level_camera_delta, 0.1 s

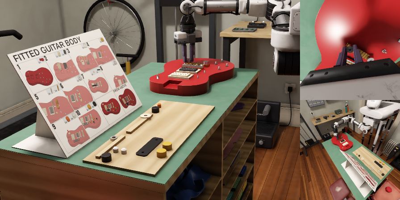R 149 384 1645, 0 100 0, 95 0 31, 20. Base. Camera 1335, -2 32 95, 100 5 0

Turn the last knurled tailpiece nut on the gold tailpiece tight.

R499500502501556501490 B500500500
